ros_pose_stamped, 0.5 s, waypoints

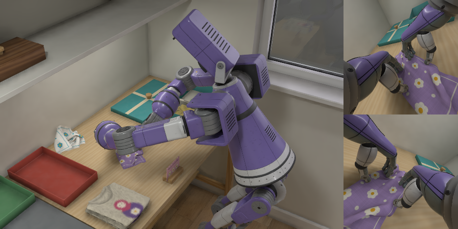R 504 35 23, 10 9 -99, 88 -46 5, 46, tips 15 16 124, 21 77 126, 4 77 125, -12 78 122. L 554 101 24, -12 -11 -99, -46 89 -4, 46, tips 15 -17 124, 21 -78 126, 4 -78 125, -12 -78 121. Base. Camera -444 1368 1281, 41 -73 -55, -87 -49 0
right_pose: {position: {x: 0.5045, y: 0.0355, z: 0.0230}, orientation: {x: -0.853, y: -0.518, z: -0.066, w: 0.012}}
right_gripper: {position: 0.0460}
right_thumb: {thumb_x: 0.0148, thumb_y: 0.0163, thumb_z: 0.1241}
right_index: {index_x: 0.0208, index_y: 0.0773, index_z: 0.1256}
right_middle: {middle_x: 0.0041, middle_y: 0.0773, middle_z: 0.1251}
right_ring: {ring_x: -0.0125, ring_y: 0.0777, ring_z: 0.1217}
left_pose: {position: {x: 0.5542, y: 0.1010, z: 0.0240}, orientation: {x: 0.232, y: -0.969, z: 0.039, w: 0.071}}
left_gripper: {position: 0.0459}
left_thumb: {thumb_x: 0.0151, thumb_y: -0.0168, thumb_z: 0.1243}
left_index: {index_x: 0.0210, index_y: -0.0776, index_z: 0.1257}
left_middle: {middle_x: 0.0042, middle_y: -0.0776, middle_z: 0.1255}
left_ring: {ring_x: -0.0124, ring_y: -0.0781, ring_z: 0.1212}
base: {forward: 0.0000, left: 0.0000, turn_left: 0.000}

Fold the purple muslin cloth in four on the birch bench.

right_pose: {position: {x: 0.5045, y: 0.0352, z: 0.0141}, orientation: {x: -0.850, y: -0.523, z: -0.069, w: 0.011}}
right_gripper: {position: 0.0458}
right_thumb: {thumb_x: 0.0149, thumb_y: 0.0160, thumb_z: 0.1241}
right_index: {index_x: 0.0207, index_y: 0.0774, index_z: 0.1256}
right_middle: {middle_x: 0.0041, middle_y: 0.0773, middle_z: 0.1250}
right_ring: {ring_x: -0.0125, ring_y: 0.0779, ring_z: 0.1217}
left_pose: {position: {x: 0.5545, y: 0.1010, z: 0.0144}, orientation: {x: 0.239, y: -0.968, z: 0.039, w: 0.068}}
left_gripper: {position: 0.0462}
left_thumb: {thumb_x: 0.0152, thumb_y: -0.0166, thumb_z: 0.1243}
left_index: {index_x: 0.0210, index_y: -0.0777, index_z: 0.1257}
left_middle: {middle_x: 0.0042, middle_y: -0.0777, middle_z: 0.1255}
left_ring: {ring_x: -0.0124, ring_y: -0.0783, ring_z: 0.1212}
base: {forward: -0.0001, left: 0.0002, turn_left: 0.000}
